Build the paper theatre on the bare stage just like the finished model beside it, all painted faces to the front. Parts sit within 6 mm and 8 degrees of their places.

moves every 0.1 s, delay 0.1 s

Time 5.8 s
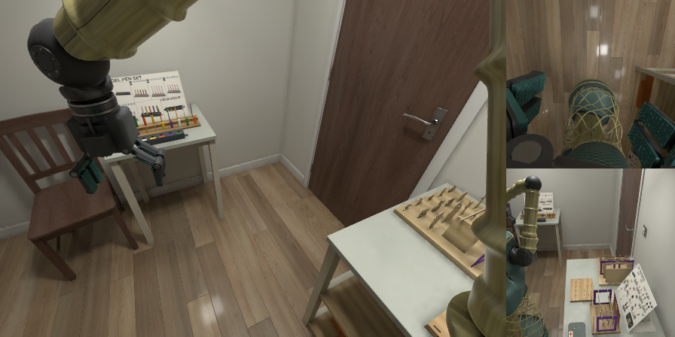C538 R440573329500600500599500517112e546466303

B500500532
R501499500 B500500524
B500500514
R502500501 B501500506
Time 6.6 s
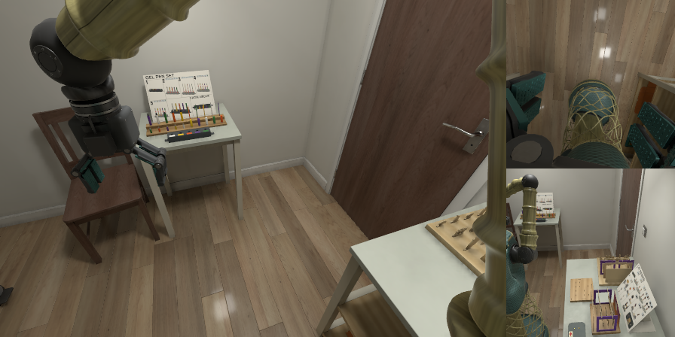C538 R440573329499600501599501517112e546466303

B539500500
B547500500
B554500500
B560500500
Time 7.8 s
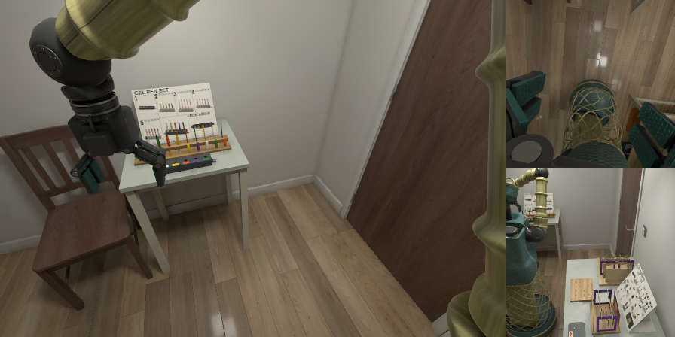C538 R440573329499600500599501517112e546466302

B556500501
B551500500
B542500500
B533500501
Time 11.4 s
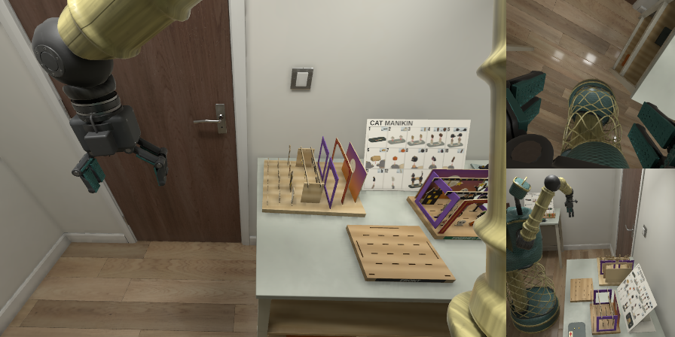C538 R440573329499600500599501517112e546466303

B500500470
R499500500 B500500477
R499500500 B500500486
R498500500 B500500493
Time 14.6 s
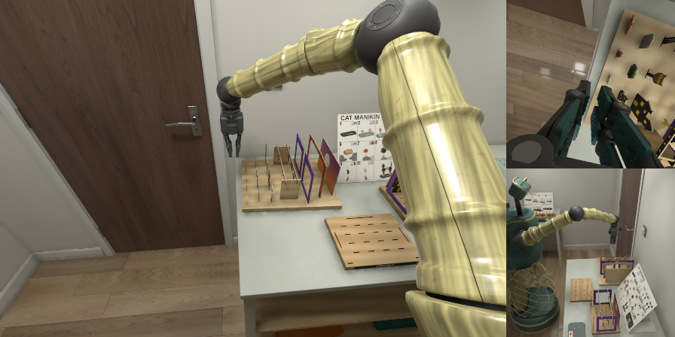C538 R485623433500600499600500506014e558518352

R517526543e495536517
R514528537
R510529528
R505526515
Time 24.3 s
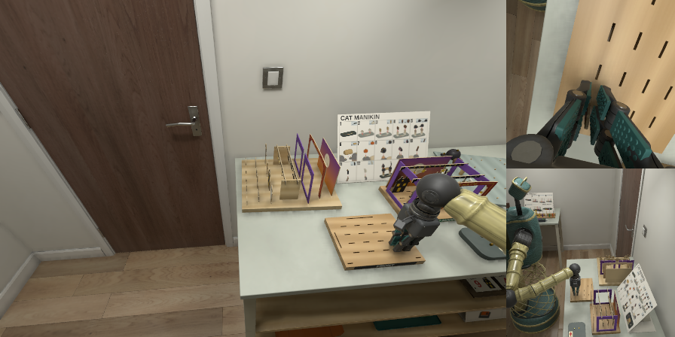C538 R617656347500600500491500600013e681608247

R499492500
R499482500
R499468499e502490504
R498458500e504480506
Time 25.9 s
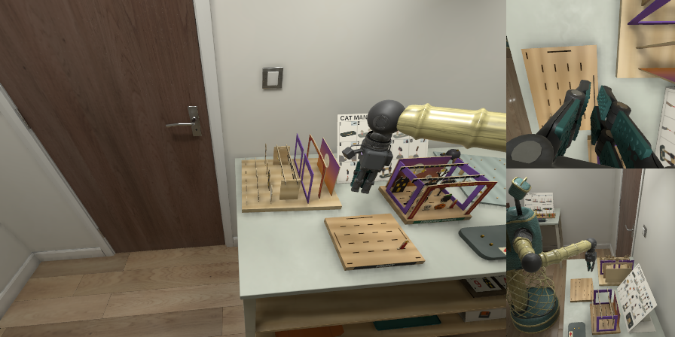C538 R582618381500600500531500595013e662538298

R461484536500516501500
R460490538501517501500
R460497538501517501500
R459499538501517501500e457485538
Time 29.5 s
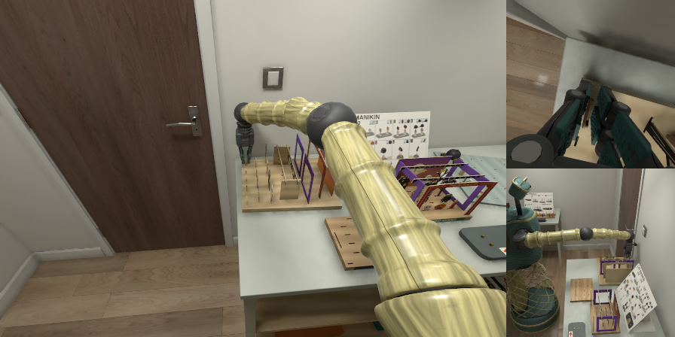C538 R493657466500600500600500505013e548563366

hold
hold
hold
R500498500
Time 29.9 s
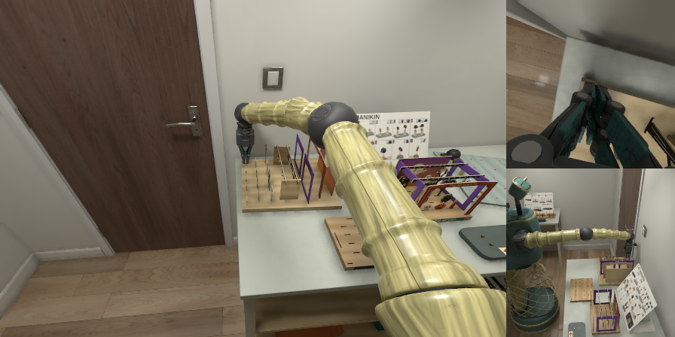C538 R493657466500600500600500505003e548563366

R500492500
R500483500
R500471500
R502462498
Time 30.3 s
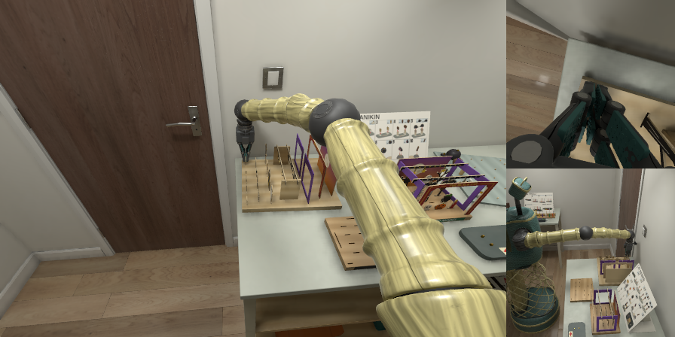C538 R493650466499600500600501505003e549558365

R509461490e519469495
R517464481499498499500e532464491
R525465475499495500500e540460489
R528466471499492500500e545460485
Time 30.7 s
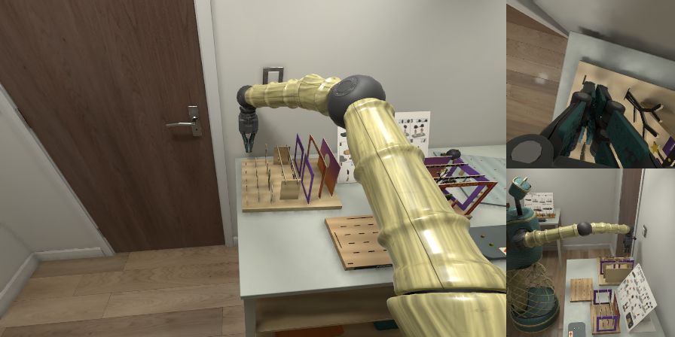C538 R499634459500600501600500509003e561543362

R530467468499490500500e548463483
R531470466499488500500e547467481
R533477464499486500500e548473480
R535483463499484499500e549478479
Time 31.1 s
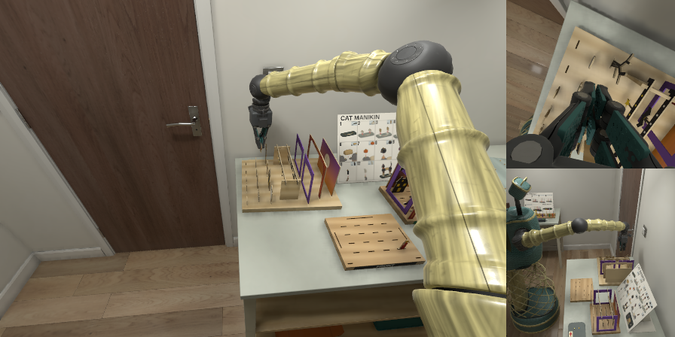C538 R512622445500600501597500526003e582528353

R537485462499483499500e550482477
R537486461498483500500
R537487461498483500500
R536487461499483500500e547490473
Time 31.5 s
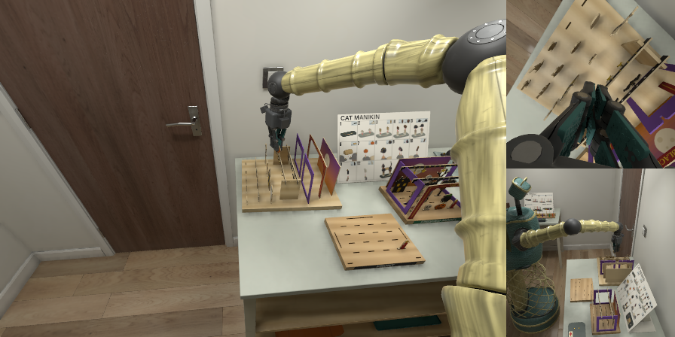C538 R528616429500600501587500549003e603520343

R536487461499483499500e548494471
R536487461499483499500e546497470
R537491461499483500500e546500469
R537495461499482500500e546504468
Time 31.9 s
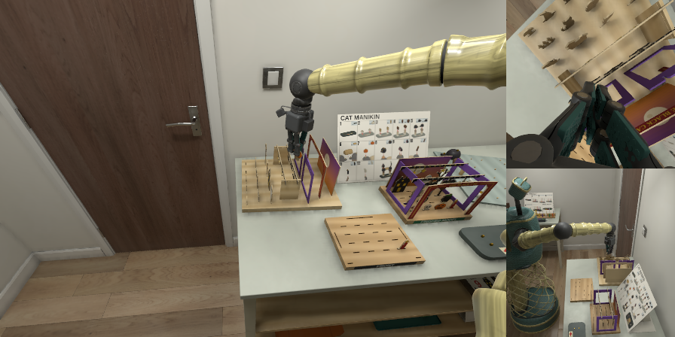C538 R543610412500600501572499569003e624518329

R537498460499482499500e545508468
R537500460499483499500e544512467
R537501460498483500500e544516465
R538504460498482500500e543520464
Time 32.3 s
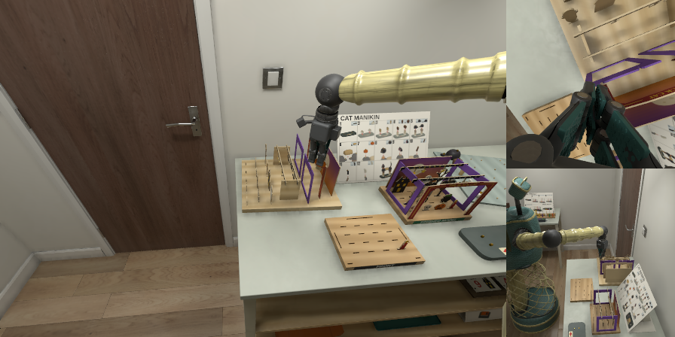C538 R559610395499600501553500585003e644523315

R537512462499483499500e540524465
R534520463499484499500e537528467
R532525465499484499500e535532468
R533527465499484499500e534536467
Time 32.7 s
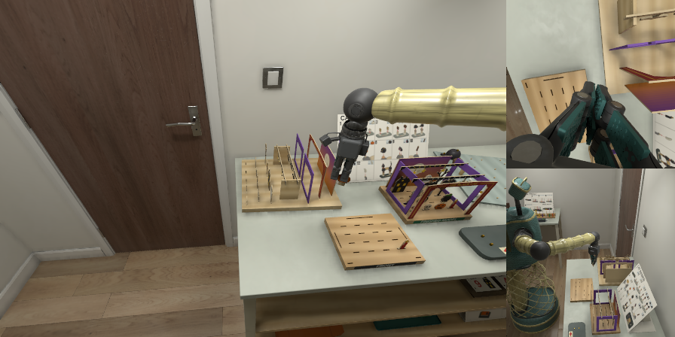C538 R574617379500600500530500595003e661535299

R532528465499485500500
R532528465499485500500
R532527465500485499500
R532527465500486499500
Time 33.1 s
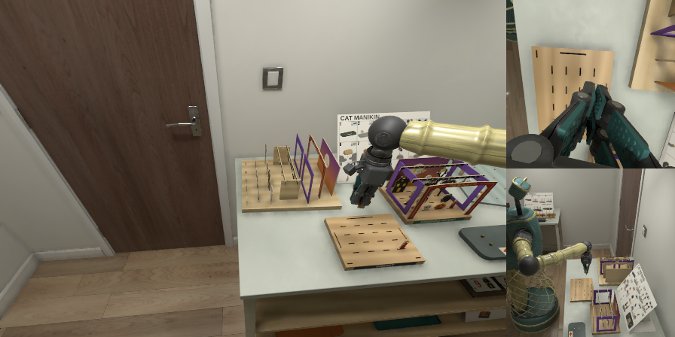C538 R588629364500600501508499600003e675555283

R530526467499488499500
R528525469499490500500
R526527472499493499500
R524531474499495499500e507559458
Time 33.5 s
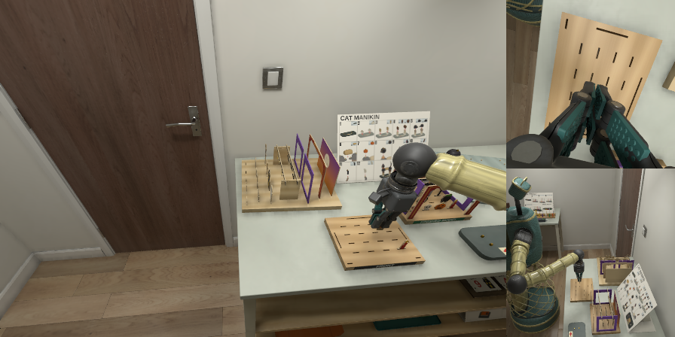C538 R600640351499600500493500600003e682585263

R516529482e503534471
R507524491e501512487
R501516498e501500497
R500508500e500499500
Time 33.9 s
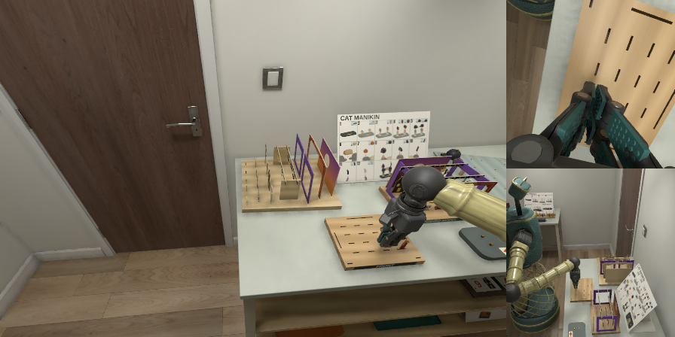C538 R605651346500600500491500600003e683594256

R500503499e500501499
Re501500498
hold
hold
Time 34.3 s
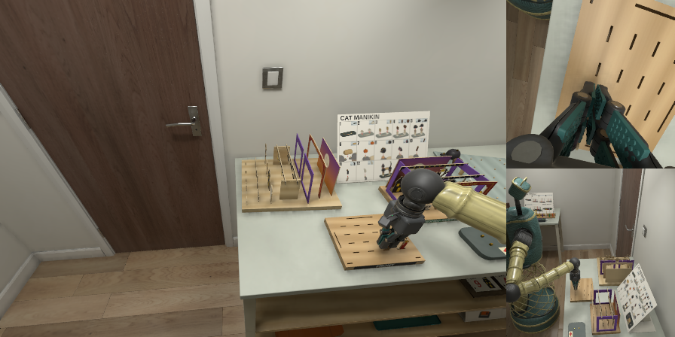C538 R605652346500600500491500600003e683593256

hold
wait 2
R499501500
R499502500
R499504500
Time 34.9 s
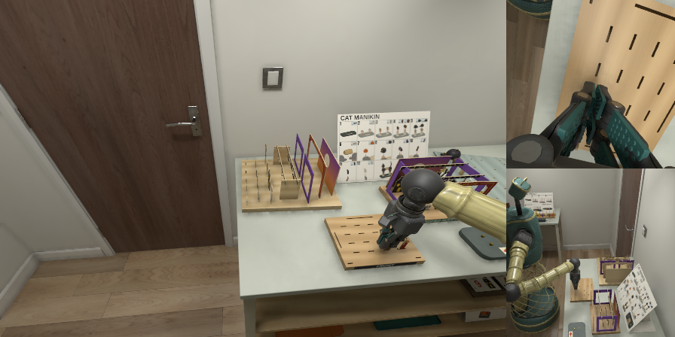C538 R605652346500600500491500600003e683593256

R499505500
R499505500
R499505500501499500500
R500505500
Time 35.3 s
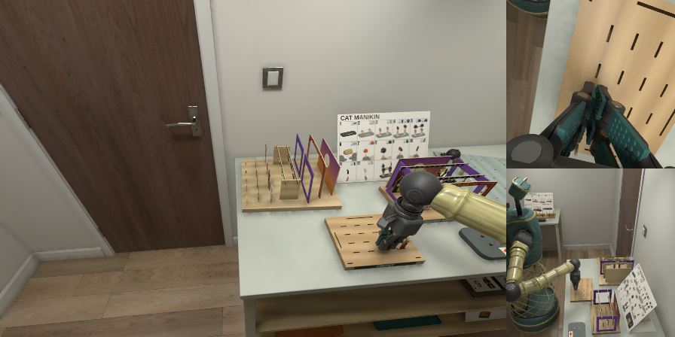C538 R605654346500600500491501600003e683593256

R500505500
R499506500
R499505500
R499500500
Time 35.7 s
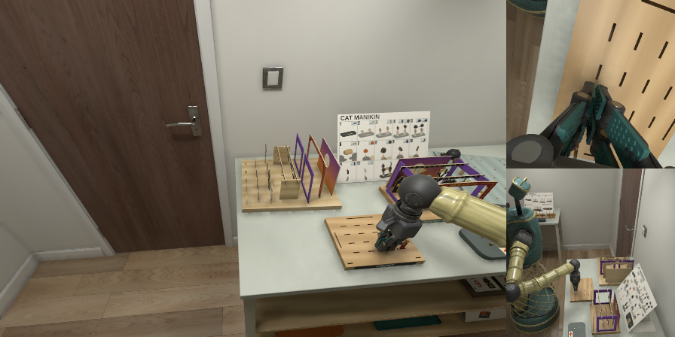C538 R605656346500600500491500600003e683593256

hold
hold
hold
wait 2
R500500500500500500510
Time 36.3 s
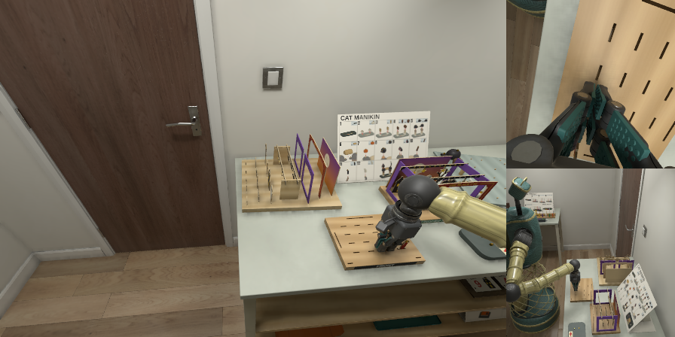C538 R605656346500600500490500600003e683593256

R500500500500500500507
hold
R499499500
hold
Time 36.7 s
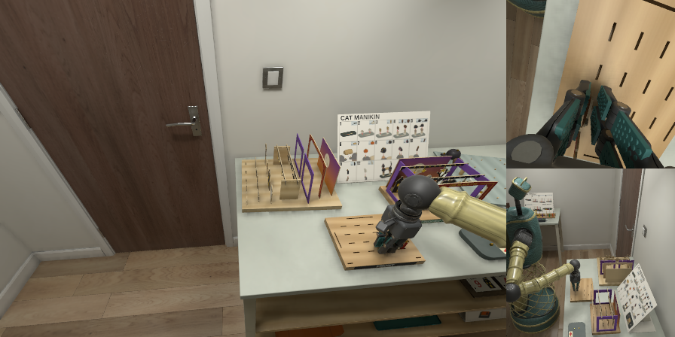C538 R605656346500600500491500600013e683593256

R499493500
R500485500
R499473500
R499462500
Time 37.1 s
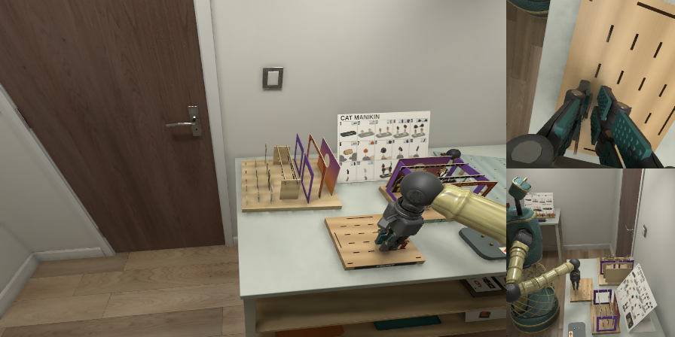C538 R605650346500600500490500600013e683593256

R491461506499502500500
R480467515499504500500
R470476524500507499500
R465484527500510500500
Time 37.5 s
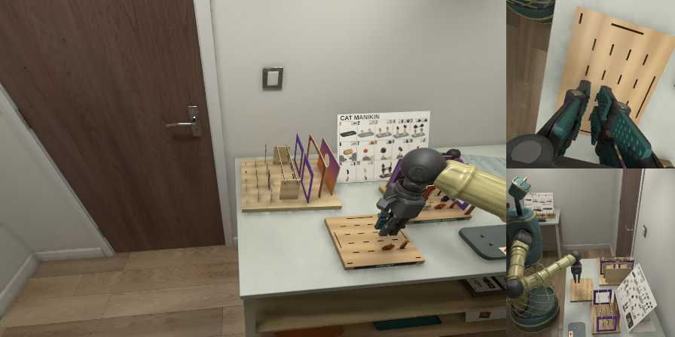C538 R597636352500600500496500600013e681578267

R462487528500513500500
R461488530500516500500e476444552
R459488532500519501500e471450551
R457488533501520501500e467453549
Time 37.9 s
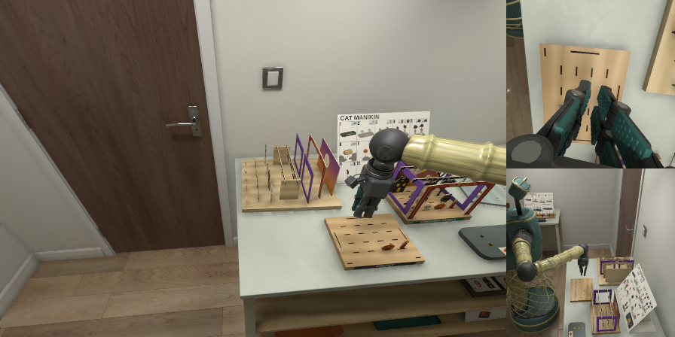C538 R581631365501600499519501598013e671553289

R456486535501521500500e462456549
R455487534501521500500
R455488534501521501500
R456491535501521501500
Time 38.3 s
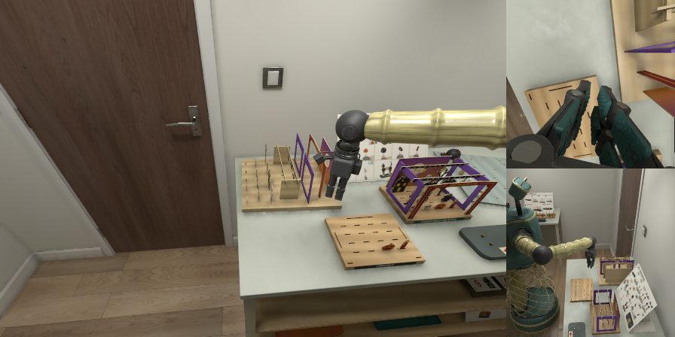C538 R563625380501600500548500588013e654535310

R456496535501521501500e456479541
R455499535501521501500e455485539
R455501536501521501500e453488538
R456502535501521500500e452490535
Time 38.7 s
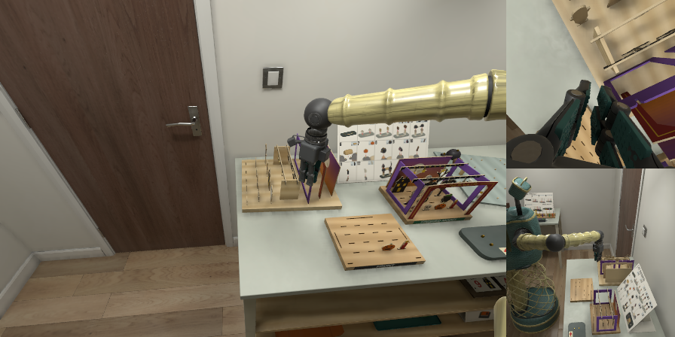C538 R544624395500600499572500569013e634527327

R454502535501521500500e451492534
R455502535501521500500e451495531
R456503535501521501500e451498529
R456503535501522501500e450501527
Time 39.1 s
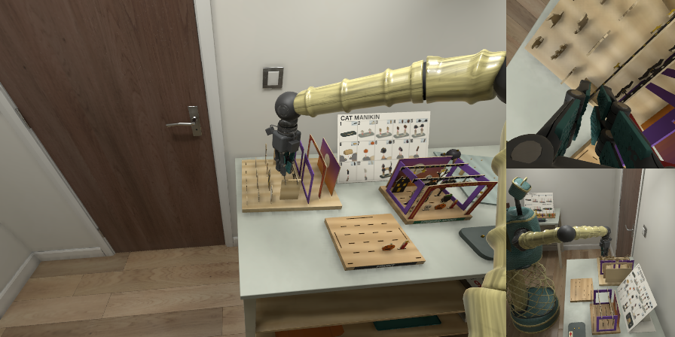C538 R525625410501600499590500543013e612524341

R455503536501521500500e449502525
R455504535501520500500e449506524
R456507534501518500500
R460517532501514501500
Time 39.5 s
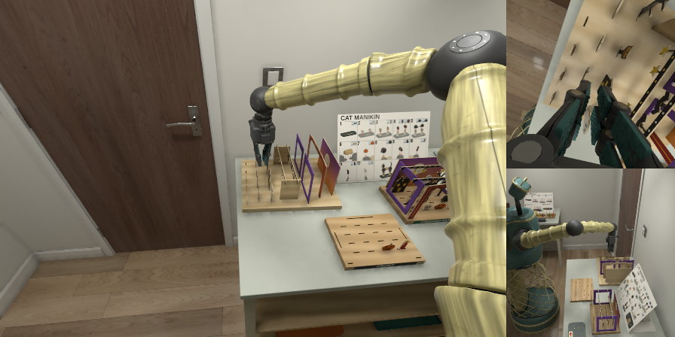C538 R506627425501600499599500515013e589527351

R465527529501510501500
R477537520501506500500e470525516
R488541511e484526512
R496535504
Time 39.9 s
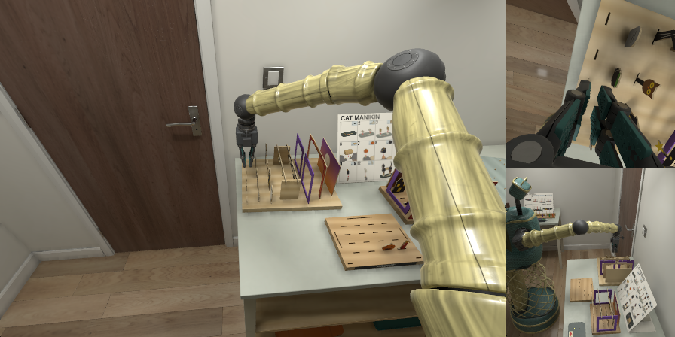C538 R494641434500600499600500505013e575537358

R500525501
R501512500
hold
hold
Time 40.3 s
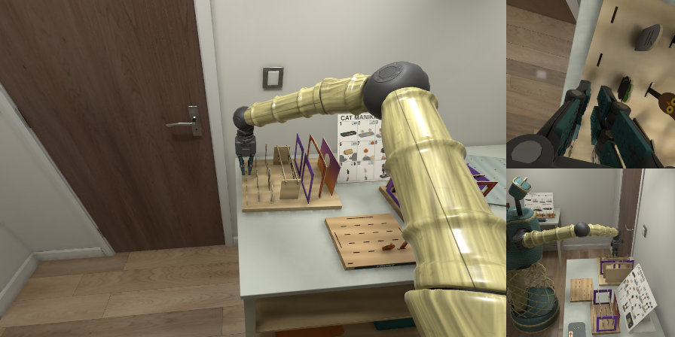C538 R494647434500600500600500505013e574540359

R500500500
R500502500
R499506500500501500500
R499510500
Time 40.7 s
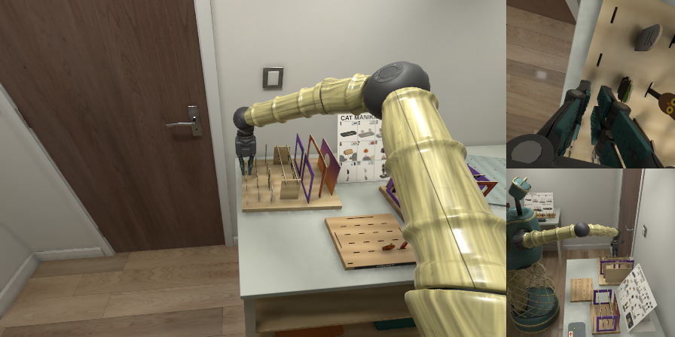C538 R494648434500600500600500505013e573540360

R499515500
R499517500e499511503
R499515500
R500510500
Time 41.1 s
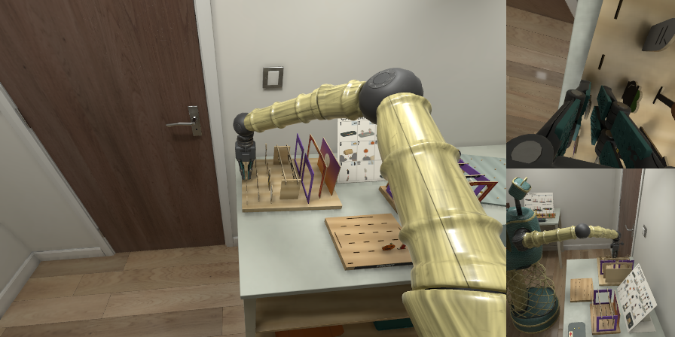C538 R494655434500600500600500504013e572544361

hold
R500501499500500500487
hold
hold
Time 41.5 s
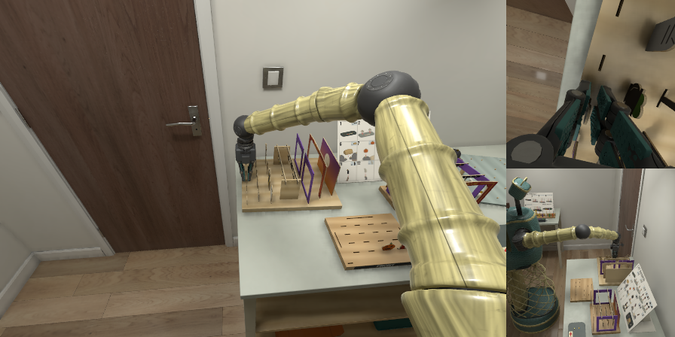C538 R494656434500600500600500504003e572545361

hold
R499498500
R499491500
R500481500
R500468499e505484495
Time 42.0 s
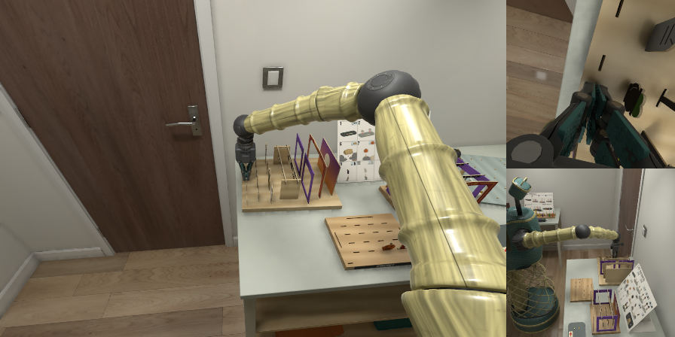C538 R494654434500600500600500504003e572542360

R501459498e508480493
R504459496e511478491
R510460491500499500500e517477489
R519462483500495500500e527475485
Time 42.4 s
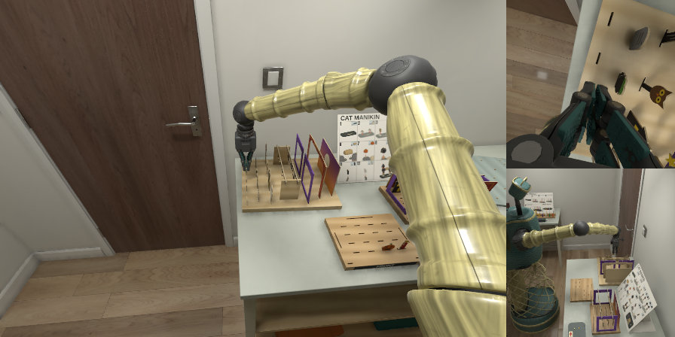C538 R495638433500600500600500505003e578533357

R527463476500492500500e536475481
R532467471499489500500e542479479
R535475469499485500500e544484478
R538485466499481499500e547489477
